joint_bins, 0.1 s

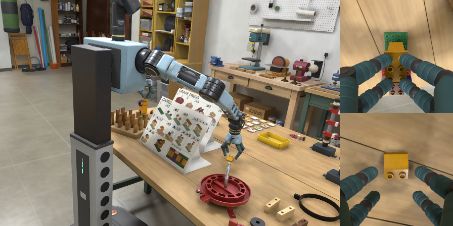R joints 46 69 -81 70 88 -46 -98, 442 -500 813, 14 2 -99, -14 99 1, 45, tips 19 -30 131, 19 30 131, -19 30 131, -19 -30 131. L joints 69 45 -83 83 76 -81 7, 527 245 946, 0 1 -100, -85 53 1, 8, tips 19 11 130, 19 -13 130, -19 -12 129, -19 12 130. Torso joints 807. Base. Camera -874 -1071 1501, 75 58 -33, 63 -77 7

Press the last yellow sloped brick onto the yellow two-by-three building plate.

127 127 128 126 128 129 128 102 128 128 128 128 128 128 128 128 128 128 128 128 129 127 124 126 129 131 128 0 128 128 128 128 128 128 128 128 128 128 128 128 129 128 128 128
